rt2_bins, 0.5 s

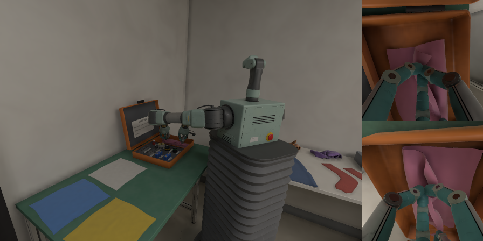R 588 123 52, 28 -2 -96, -11 99 -5, 0, tips 0 -5 148, 9 7 147, -6 4 148. L 682 247 62, 40 -20 -90, 80 -39 45, 0, tips 0 3 147, 8 -3 148, -7 -4 149. Base. Camera -601 677 622, 87 -39 -28, -40 -92 4

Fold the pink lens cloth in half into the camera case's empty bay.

0 128 128 128 128 128 128 210 128 103 133 148 140 135 106 141 135 128 128 128 128 128 128 213 128 152 134 150 116 136 104 115 136 128 128 128
